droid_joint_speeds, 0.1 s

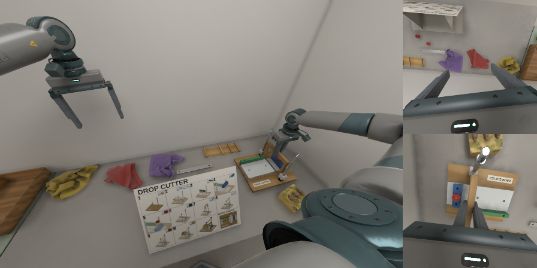R joints 55 93 -77 97 89 -68 16, 398 -685 965, 0 0 -100, 22 98 0, 17. L joints 106 20 -87 74 -77 102 -124, 683 99 1285, 0 0 -100, 0 100 0, 128. Torso joints 835. Base. Camera 131 -43 1570, 68 -35 -65, -46 -89 0

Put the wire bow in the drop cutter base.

[-0.02, -0.01, -0.01, 0.01, -0.01, 0.02, 0.01, 0.95, 0.00, 0.00, 0.00, 0.00, 0.00, 0.00, 0.00, 0.00, 0.000, 0.000, 0.000, 0.00]
